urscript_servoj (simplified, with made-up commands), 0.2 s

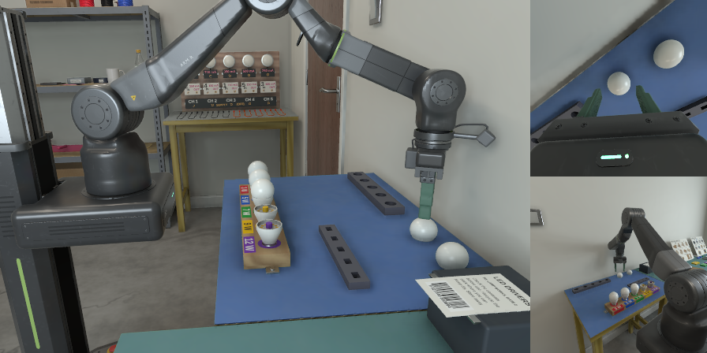R joints 14 64 50 0 66 18, 702 -224 867, 0 0 -100, -52 -85 0, 63. Torso joints 472. Base. Camera 316 -899 1148, 10 95 -29, 99 -11 -2
servoj([0.2408, 1.1225, 0.8655, 0.0024, 1.1527, 0.3081])
rq_move(109)
set_torso([0.472])
set_base([0.000, 0.000, 0.0000])

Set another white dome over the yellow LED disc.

servoj([0.2397, 1.1435, 0.8681, 0.0025, 1.1291, 0.3093])
